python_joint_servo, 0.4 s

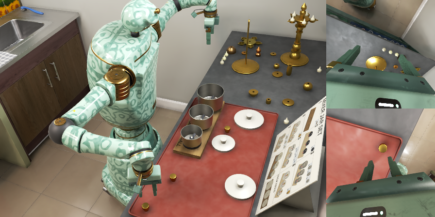R joints 94 111 -86 110 124 -103 -76, 302 -572 70, -1 1 -100, -95 -30 1, 41. L joints 108 83 -73 123 155 -137 95, 385 384 187, 0 0 -100, 0 100 0, 110. Torso joints 231. Base. Camera 627 -1250 1061, -25 73 -63, 96 25 -9
right.servo_j([1.639, 1.934, -1.500, 1.929, 2.167, -1.798, -1.322])
right.gripper.move(0.041)
left.servo_j([1.878, 1.447, -1.274, 2.153, 2.709, -2.400, 1.656])
left.gripper.move(0.110)
torso.move(0.231)
base.move(0.000, 0.000, 0.000)

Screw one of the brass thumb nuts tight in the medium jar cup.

right.servo_j([1.675, 1.941, -1.572, 1.836, 2.124, -1.752, -1.470])
left.servo_j([1.877, 1.446, -1.274, 2.153, 2.708, -2.400, 1.657])
